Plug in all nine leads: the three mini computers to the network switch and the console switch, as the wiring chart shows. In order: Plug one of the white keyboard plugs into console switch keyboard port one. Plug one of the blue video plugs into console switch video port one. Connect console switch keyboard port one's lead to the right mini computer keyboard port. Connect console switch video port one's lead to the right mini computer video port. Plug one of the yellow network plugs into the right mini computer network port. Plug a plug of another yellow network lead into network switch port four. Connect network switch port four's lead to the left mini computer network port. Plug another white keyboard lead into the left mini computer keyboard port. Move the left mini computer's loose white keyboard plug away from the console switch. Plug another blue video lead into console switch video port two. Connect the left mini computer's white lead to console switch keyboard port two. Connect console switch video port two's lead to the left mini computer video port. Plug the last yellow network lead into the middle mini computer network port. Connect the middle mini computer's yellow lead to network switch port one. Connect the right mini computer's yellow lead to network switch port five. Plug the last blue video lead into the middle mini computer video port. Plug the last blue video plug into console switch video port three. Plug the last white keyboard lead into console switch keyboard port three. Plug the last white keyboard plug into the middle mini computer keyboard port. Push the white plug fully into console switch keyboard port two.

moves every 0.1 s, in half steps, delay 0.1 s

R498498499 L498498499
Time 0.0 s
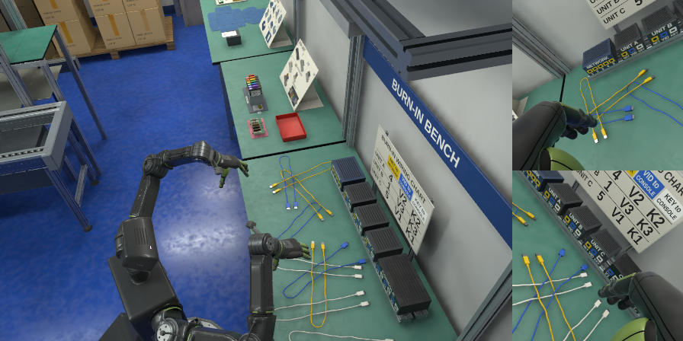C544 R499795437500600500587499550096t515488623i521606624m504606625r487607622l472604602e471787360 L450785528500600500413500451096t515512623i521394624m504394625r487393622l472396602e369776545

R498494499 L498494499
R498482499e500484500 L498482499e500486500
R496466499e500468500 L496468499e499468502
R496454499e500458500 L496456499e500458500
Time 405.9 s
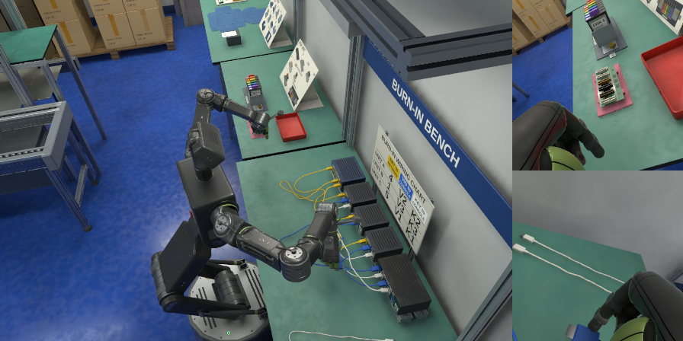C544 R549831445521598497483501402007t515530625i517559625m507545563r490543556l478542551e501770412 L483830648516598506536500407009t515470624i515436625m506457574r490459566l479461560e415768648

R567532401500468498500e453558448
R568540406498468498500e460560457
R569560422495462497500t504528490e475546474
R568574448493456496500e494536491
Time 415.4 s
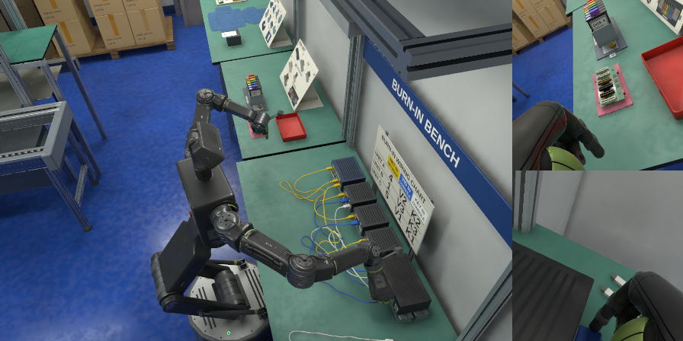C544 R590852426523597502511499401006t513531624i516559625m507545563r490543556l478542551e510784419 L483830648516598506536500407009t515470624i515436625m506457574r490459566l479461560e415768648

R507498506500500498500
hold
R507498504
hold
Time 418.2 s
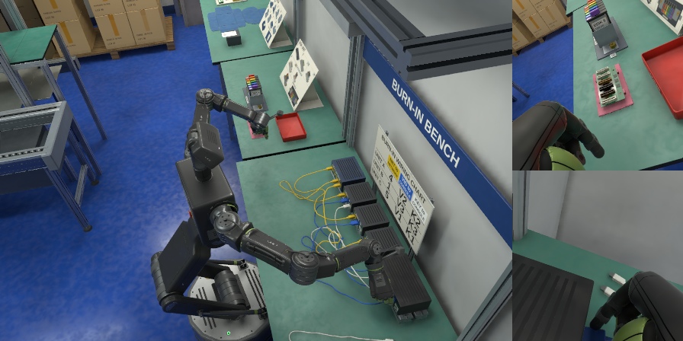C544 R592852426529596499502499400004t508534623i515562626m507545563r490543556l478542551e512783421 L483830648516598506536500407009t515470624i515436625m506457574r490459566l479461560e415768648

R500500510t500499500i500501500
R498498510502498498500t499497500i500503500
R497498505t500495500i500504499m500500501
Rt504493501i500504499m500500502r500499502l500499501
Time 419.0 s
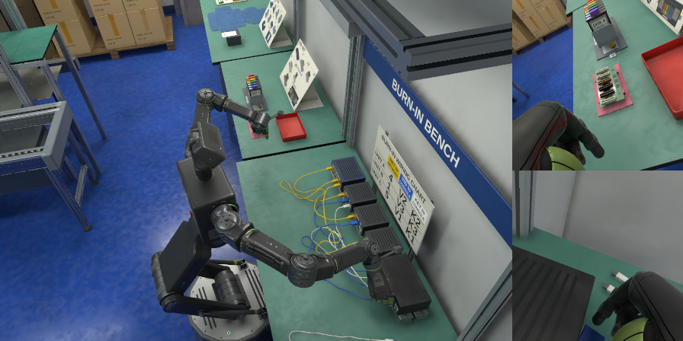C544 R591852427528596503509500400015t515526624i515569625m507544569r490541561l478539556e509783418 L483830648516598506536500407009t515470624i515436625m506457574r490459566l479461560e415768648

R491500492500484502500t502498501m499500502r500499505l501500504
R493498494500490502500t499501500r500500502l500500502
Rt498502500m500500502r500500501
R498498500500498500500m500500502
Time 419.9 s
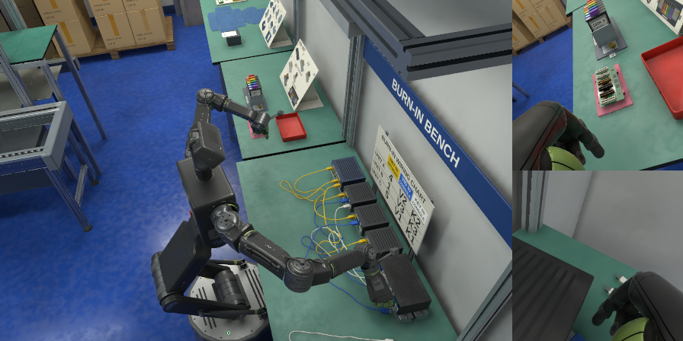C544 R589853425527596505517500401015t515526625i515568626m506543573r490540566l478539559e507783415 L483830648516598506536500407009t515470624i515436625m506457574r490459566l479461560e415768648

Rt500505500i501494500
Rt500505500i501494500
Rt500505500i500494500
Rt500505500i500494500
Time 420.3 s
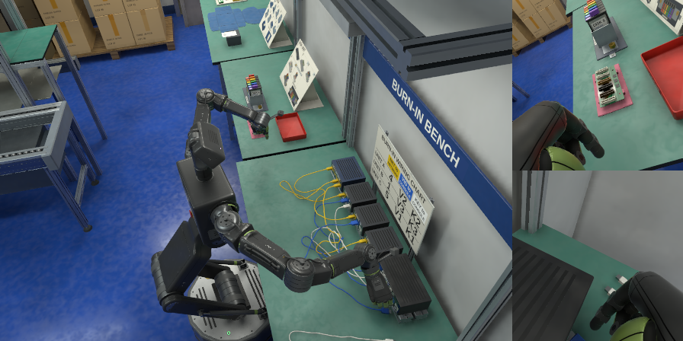C544 R589853425527596505517500401006t515532625i516561626m506543574r490540566l478539559e507783415 L483830648516598506536500407009t515470624i515436625m506457574r490459566l479461560e415768648

Rt500505500i500494500
Rt500505500i501494500
Rt500505500i501495499
Rt500505500
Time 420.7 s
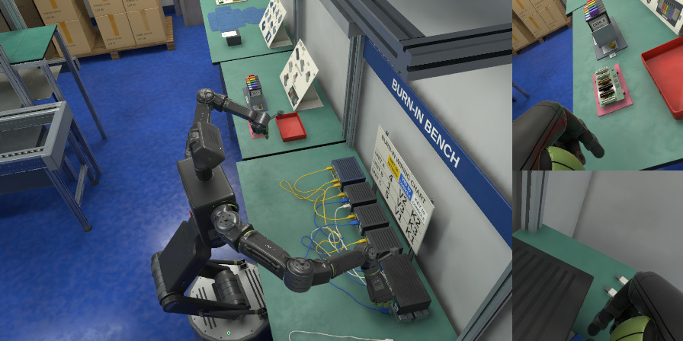C544 R589853425527596505517500401000t515538625i516554626m506543574r490540566l478539559e507783415 L483830648516598506536500407009t515470624i515436625m506457574r490459566l479461560e415768648

Rt501508497i502491497
Rt500504499i500499500m500500498r500500499l500501498
Ri499501500m500500499l500500499
Rt500505499i499500500m500501500
Rt500507498i500497499
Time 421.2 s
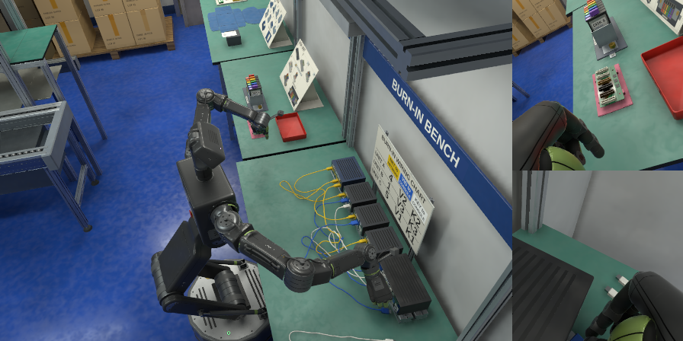C544 R589853425527596505517500401000t515539625i517550625m506543572r490540565l478539558e507783415 L483830648516598506536500407009t515470624i515436625m506457574r490459566l479461560e415768648

Rt500505499i500498500
Rt501507498i501495498m500500498r500500499l501501499
Rm500500497r500501498l501501498
Rt501504498i501498499
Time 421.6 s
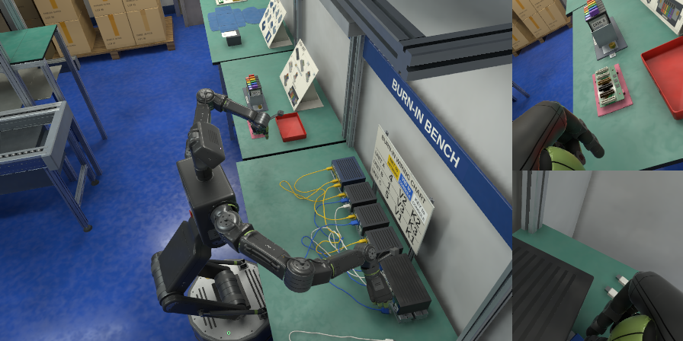C544 R589853425527596505517500401000t514540625i517551625m506544573r490540565l478539558e507783415 L483830648516598506536500407009t515470624i515436625m506457574r490459566l479461560e415768648

Rt501502499i500502500m500499500r499500500l500499500
Rm500499502r500499502l500499502
Ri500501500m500500503
Rt500504499i500501500
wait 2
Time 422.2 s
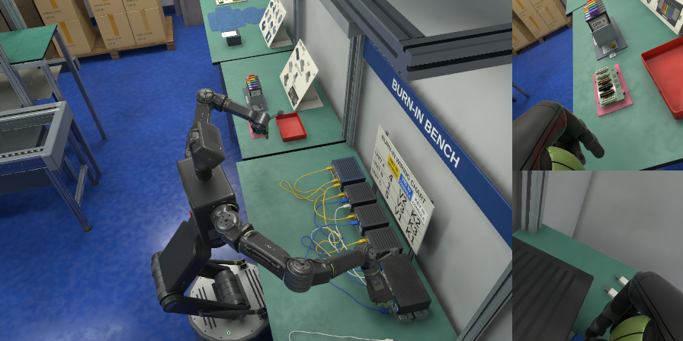C544 R589853425527596505517500401000t514538625i517550625m506544573r490540565l479539559e507783415 L483830648516598506536500407009t515470624i515436625m506457574r490459566l479461560e415768648

Rr500500501
hold
Ri500502500
hold
hold
Rt501503499
hold
hold
Rt500504499i500501500
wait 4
Ri500502500
hold
hold
Rt500503499
hold
hold
hold
Rt500501499i499504501
Rt500493500i498512502
Rt500485499i498519501m500500501l500500501
Rt500484500i498520500
Rt500490500
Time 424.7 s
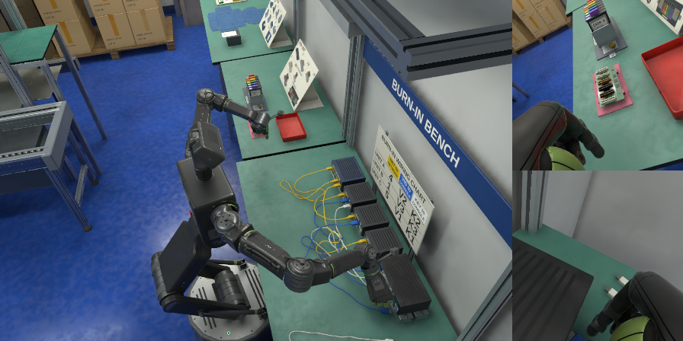C544 R589853425527596505517500401004t514532625i516558627m506544574r490540566l479539559e507783415 L483830648516598506536500407009t515470624i515436625m506457574r490459566l479461560e415768648

hold
Rt501499500
hold
hold
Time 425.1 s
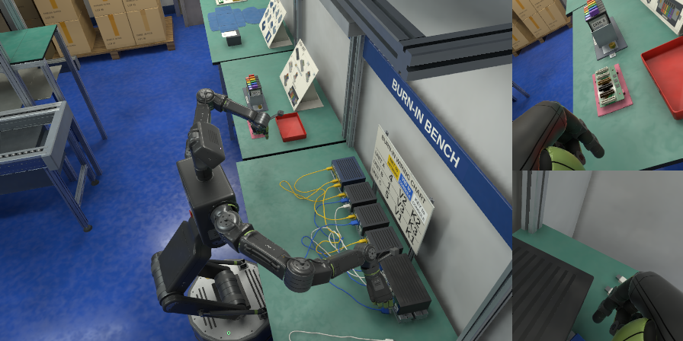C544 R589853425527596505517500401020t515523624i515572626m506544574r490540566l479539560e507783415 L483830648516598506536500407009t515470624i515436625m506457574r490459566l479461560e415768648

hold
hold
Rt500501500
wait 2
R490496498500502500500t500505500i500495500
R479496494500504502500
R462496488499506504500i500495500
R448496485499510504500t500504500i500495500
R440498486501512506500t500500499i500499500
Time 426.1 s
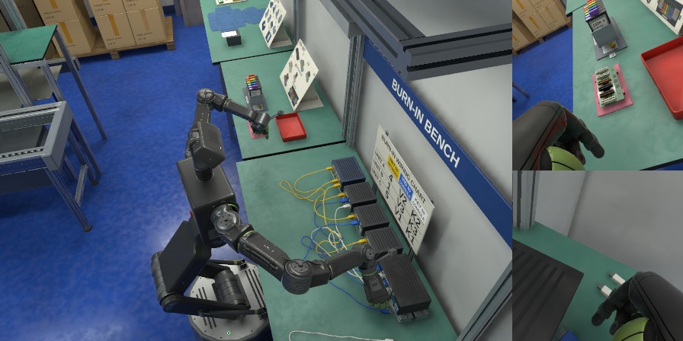C544 R585852424525597504514500401013t515527624i515567626m506544574r490540566l479539560e504783413 L483830648516598506536500407009t515470624i515436625m506457574r490459566l479461560e415768648

R436500491500514508500t501509498i501490497m500500498r500500499l500500499
R436504503499528514500t500502500i500499500m500499500r499500500l501500500
R439510518500542520500t500510498i501489497m500500499r500500499l500500499
R449518532503552525500t501519493i503481492m500500497r500500497l501500498
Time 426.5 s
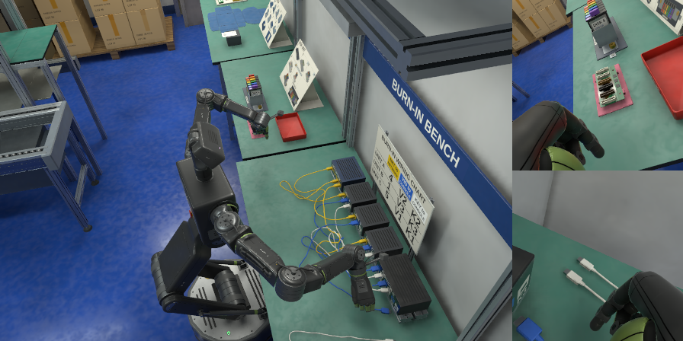C544 R570853423517598500496501400004t516533623i516561625m506543574r490540566l479539559e502784410 L483830648516598506536500407009t515470624i515436625m506457574r490459566l479461560e415768648

R457524540505556527500t499497501i499502501m500500501r500500501l500500501
R481530543507548528500t499492503i498511504l500500501e556506564
R502532541507536524500i498511503m500500502r500500502
R508524530507524518500t500496501
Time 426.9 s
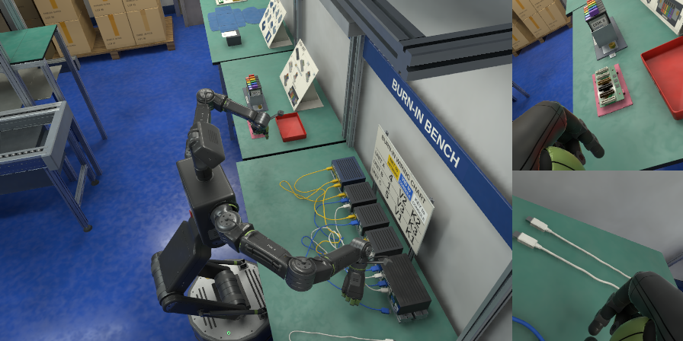C544 R563859430500600500463500407001t515535623i516559625m506543574r490540566l479539559e510785419 L483830649516598506536500407009t515470624i515436625m506457574r490459566l479461560e415768648

R506516520506514509500
R502506509503508505500
hold
hold
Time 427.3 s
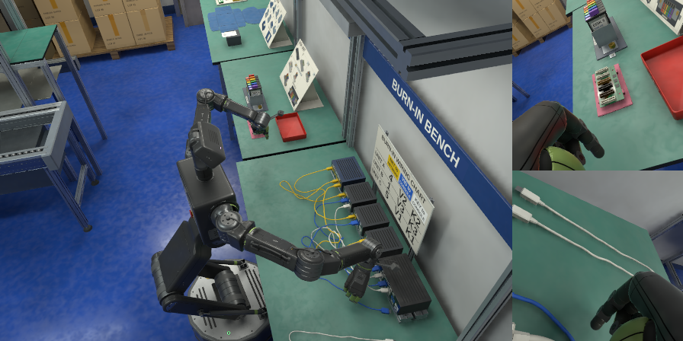C544 R564863435491599505451500413007t515532624i515563625m506544574r490540566l479539560e516788427 L483830648516598506536500407009t515470624i515436625m506457574r490459566l479461560e415768648

hold
R503498505503498505500t500501500i500501500
R505500507506500509500t501507499i501496499m500500499r500501499l500500499
R503508505t500501500i500500501m499500500r500501500l501500500
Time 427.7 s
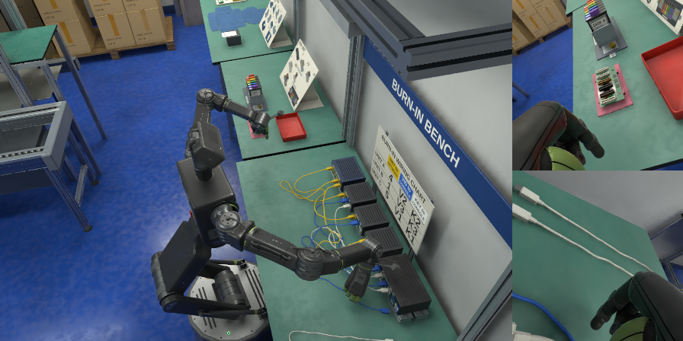C544 R564863435489599506452500412007t515532624i515563625m506544574r490540566l479539560e516788428 L483830648516598506536500407009t515470624i515436625m506457574r490459566l479461560e415768648

R500514500t501507498i501494498m500500499r500500499l500500499
R498518500t500497501i500501501m500500501r500500501l500500501
R498518500
R498514500i499503501
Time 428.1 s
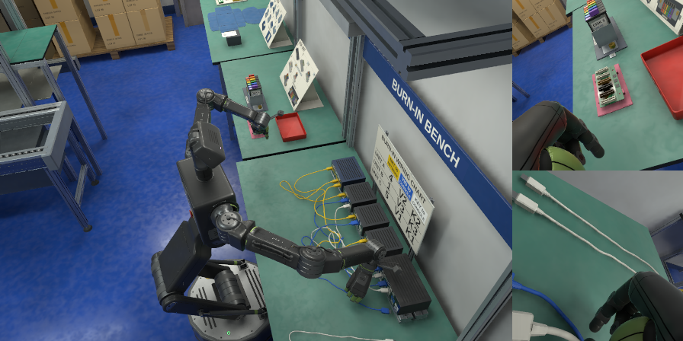C544 R565867436486599508451500413002t516535624i516560625m506544574r490540566l478539559e518790430 L483830648516598506536500407009t515470624i515436625m506457574r490459566l479461560e415768648

R498508500
hold
hold
R498498500
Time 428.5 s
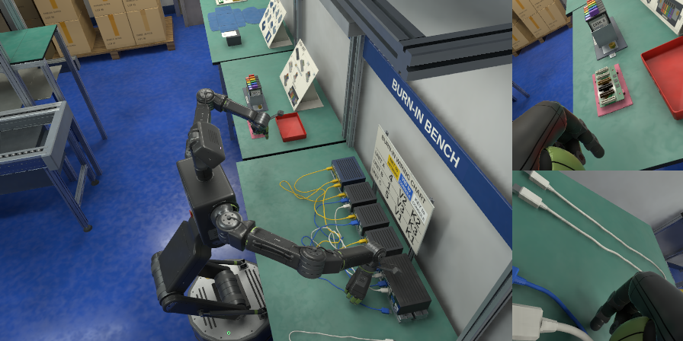C544 R565868436486599508451500413005t515533625i515562625m506544575r490540566l478539560e518791431 L483830648516598506536500407009t515470624i515436625m506457574r490459566l479461560e415768648

hold
Rt500507499i501495500
hold
Rt500506500i501495500
Rt499504500i500495500
Rt500503500i500495500
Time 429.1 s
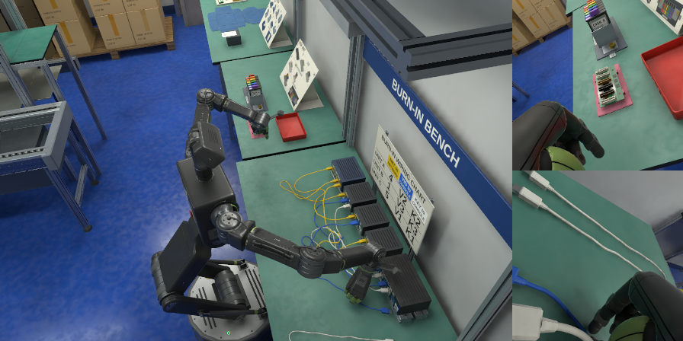C544 R565868436486599508451500413000t515539624i516556626m506544575r490540566l478539560e518791431 L483830648516598506536500407009t515470624i515436625m506457574r490459566l479461560e415768648

Rt500504500i501495500
Rt500505500i501494499
Rt500505500i501494498
Rt500505499i501494498
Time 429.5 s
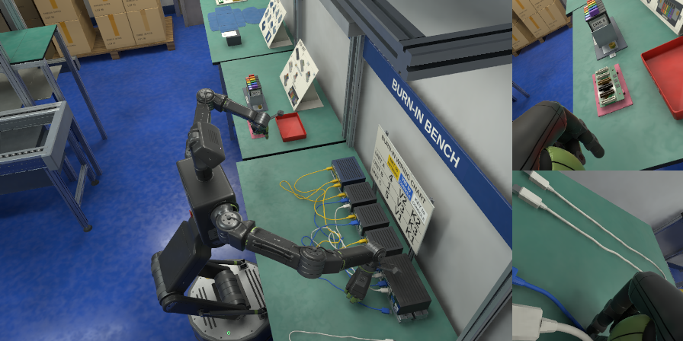C544 R565868436486599508451500413000t515542625i517552626m506544575r490540566l478539560e518791431 L483830648516598506536500407009t515470624i515436625m506457574r490459566l479461560e415768648

Rt500504498m500500499r500500499l501500499
Rt501508496i501491497m500500497r500500497l501501498
Rt501510496i501489496l501500497
Rm500500497r500500497
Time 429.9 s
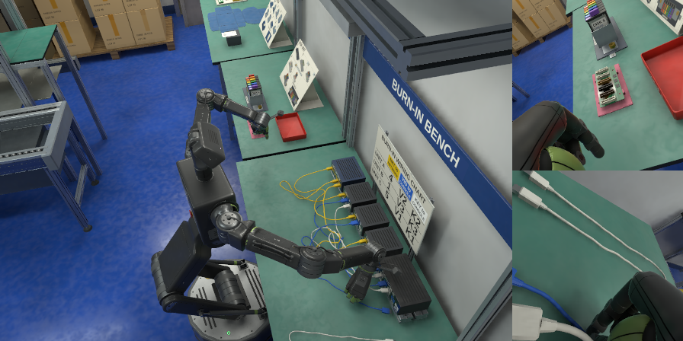C544 R565868436486599508451500413000t515542624i517551626m506544572r490540564l479539558e518791431 L483830648516598506536500407009t515470624i515436625m506457574r490459566l479461560e415768648

Rm500500497r500500497l500500497
Rm500500497r500500497
Rm500500497r500500497l501501498
Rm500500497r500500497l501501498
Rm500500497l500501498
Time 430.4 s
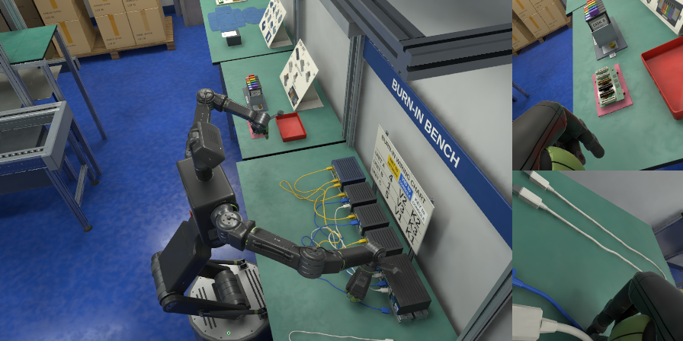C544 R565868436486599508451500413000t515542624i517551626m506544568r490540560l479540555e518791431 L483830648516598506536500407009t515470624i515436625m506457574r490459566l479461560e415768648

Rm500500497r500501497l500500498
Rm500500497l500500498
Rm500500497l500501498
Rm500501498r499501499
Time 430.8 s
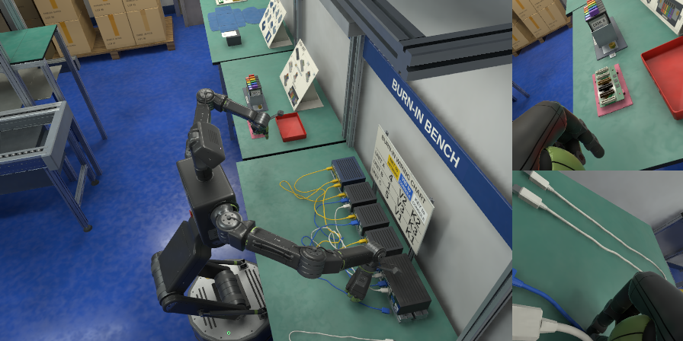C544 R565868436486599508451500413000t515542624i517551626m506544565r491541558l479540552e518791431 L483830648516598506536500407009t515470624i515436625m506457574r490459566l479461560e415768648

Rr499501499
Rr499501499
R494498499r500501499
R488498498r500501499
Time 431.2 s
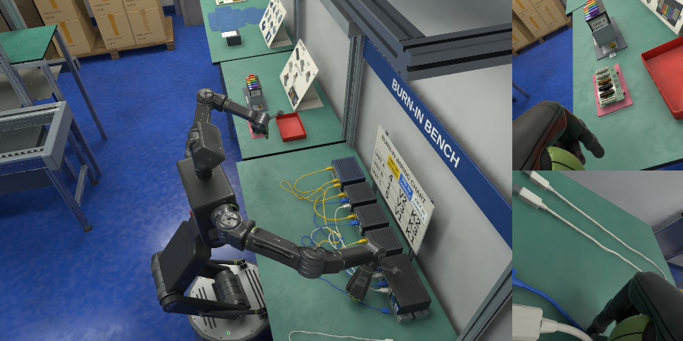C544 R565868436487599508451500413000t515542624i517551626m506545563r490542556l478541551e518791430 L483830648516598506536500407009t515470624i515436625m506457574r490459566l479461560e415768648

R479498494
R471498492
R465500491
R465500491
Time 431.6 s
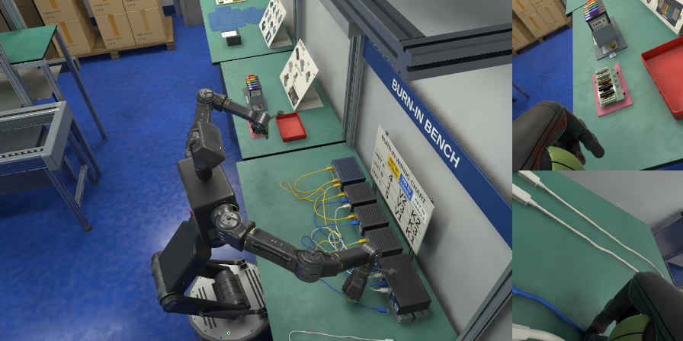C544 R560868435487599508451500413000t514542625i517551626m506545563r490543556l478541551e516790427 L483830648516598506536500407009t515470624i515436625m506457574r490459566l479461560e415768648

R465498491
R466498489
R466500489
R465500491
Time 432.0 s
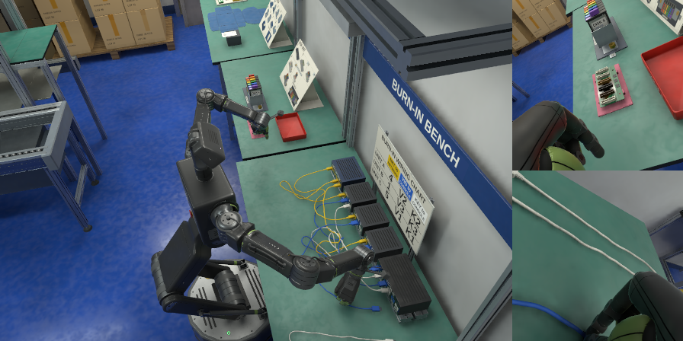C544 R552868432487599508451500413000t515542625i517551625m506545563r490543556l478541551e510789419 L483830648516598506536500407009t515470624i515436625m506457574r490459566l479461560e415768648

R465498491
R463500491
R463500491
R465498491
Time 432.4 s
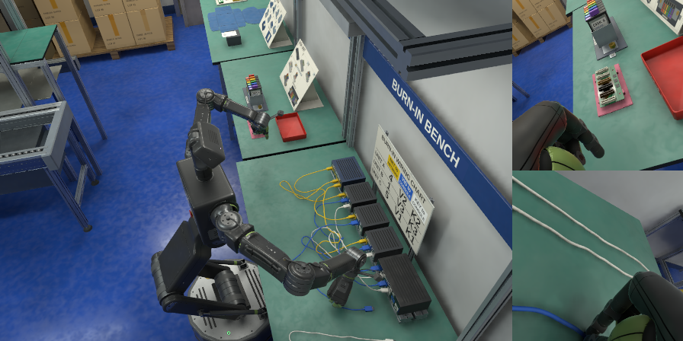C544 R545868431487599508452500413000t514541625i517551625m506545563r490543556l478541551e505789413 L483830648516598506536500407009t515470624i515436625m506457574r490459566l479461560e415768648

R467500491
R469500492
R475498493
R483498494
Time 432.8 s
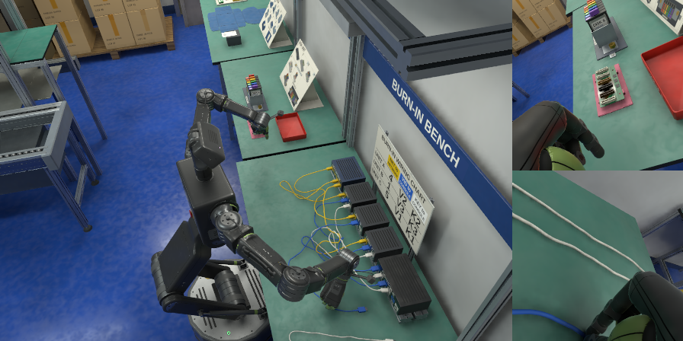C544 R539868429487599508451500413000t515541625i517551625m506545563r490543556l478541551e501789409 L483830648516598506536500407009t515470624i515436625m506457574r490459566l479461560e415768648

hold
hold
hold
hold
R498492500i502491497
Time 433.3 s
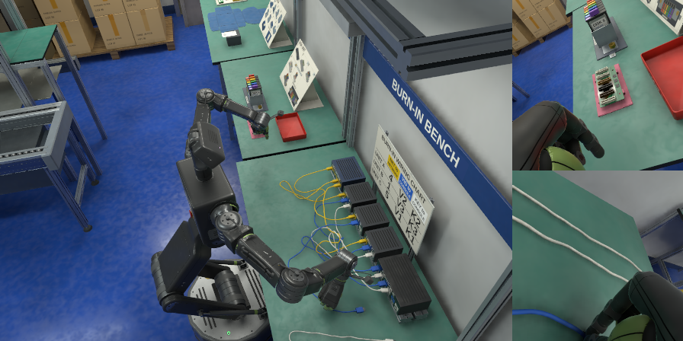C544 R538868429487599507451500413000t514541625i517551625m506545563r490543556l478541551e501789409 L483830649516598506536500407009t515470624i515436625m506457574r490459566l479461560e415768648

R498484500t501503498i500497499m500499502r500499502l500500501
R502472500500496498500t501491500i499509501m500500506r500498506l500499503
R508466500499492496500t501483500i498517500m500499510l501498507
R524468495493476484500t501484500i498520500m500499509l500499504
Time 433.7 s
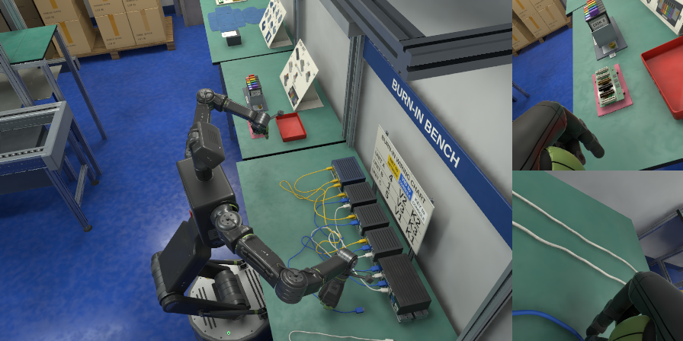C544 R539864429488599507453501412000t515538624i516555626m506544567r490541560l478541553e499788408 L483830648516598506536500407009t515470624i515436625m506457574r490459566l479461560e415768648

R536476491489458473500t500489500i499512499m500499504r500500502
R543482488490450467500m500500502r500500502l500500502
R546486487493450466500
R546488487497452465500r500500502
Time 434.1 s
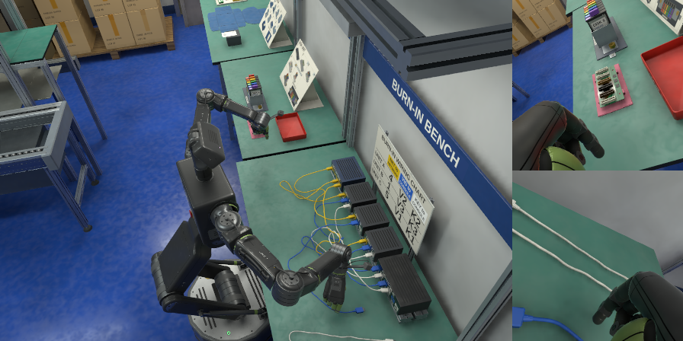C544 R548860426506600499482501402018t515524624i515570625m506543574r490541563l478540557e494787404 L483830648516598506536500407009t515470624i515436625m506457574r490459566l479461560e415768648

R541488488499454467500r500500502l500500501
R531490490499464475500r500500502
R520494492501478484500
R509496496502490490500l501499501
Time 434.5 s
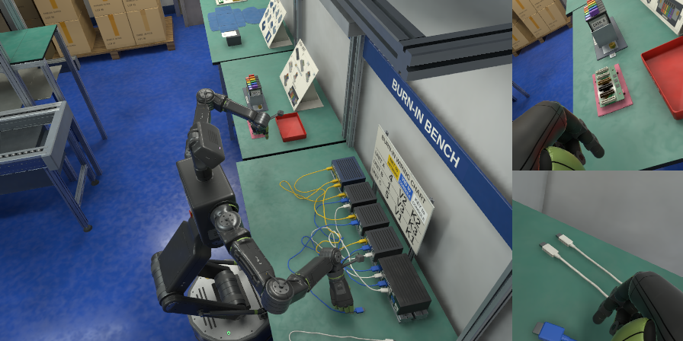C544 R557857424527596503512500401019t515523624i515570625m506543574r490541565l478540559e486788399 L483830648516598506536500407009t515470624i515436625m506457574r490459566l479461560e415768648

hold
hold
hold
hold
R504506501
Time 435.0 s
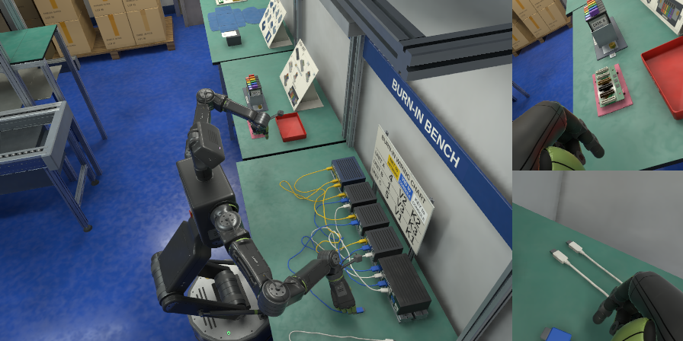C544 R558857423529596504514500401019t515523624i515570625m506543574r490541566l479539560e485788399 L483830648516598506536500407009t515470624i515436625m506457574r490459566l479461560e415768648

R512514502500498502500
R522524502499496504500
R530532504499496504500
R524530505e531496519
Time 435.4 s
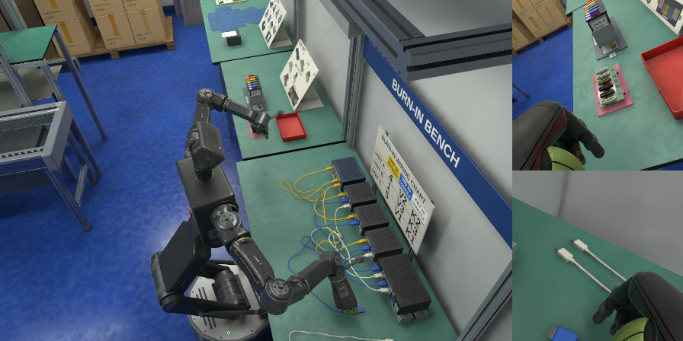C544 R561862424527596505516500401019t515523624i515570625m506543574r490541566l479539560e491789402 L483830648516598506536500407009t515470624i515436625m506457574r490459566l479461560e415768648

R512520502e520496510
R504514501e513498507
R502512500
R502508500
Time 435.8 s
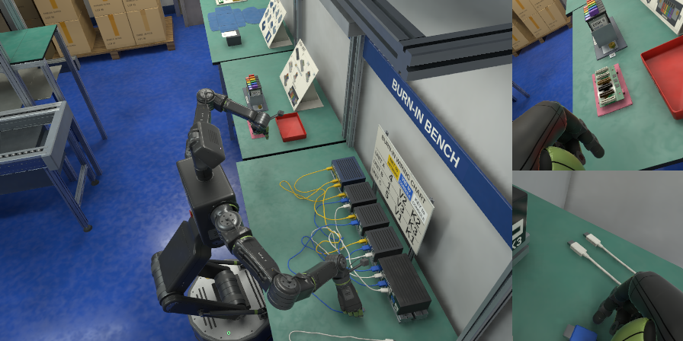C544 R564867424527596505516500401019t515523624i515570625m506543574r490541566l479539560e494788404 L483830648516598506536500407009t515470624i515436625m506457574r490459566l479461560e415768648

R500506500
hold
hold
R498498500
hold
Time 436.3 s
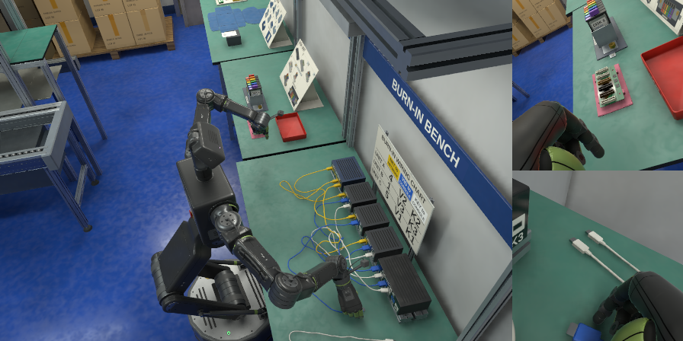C544 R565868424527596505517500401019t515523624i515570625m506543574r490541566l479539560e495788404 L483830648516598506536500407009t515470624i515436625m506457574r490459566l479461560e415768648

Rt500505500i500496500
R498500500
R498502500500500498500t500505500i500496500
Rt500506500i500496500
Ri500496500
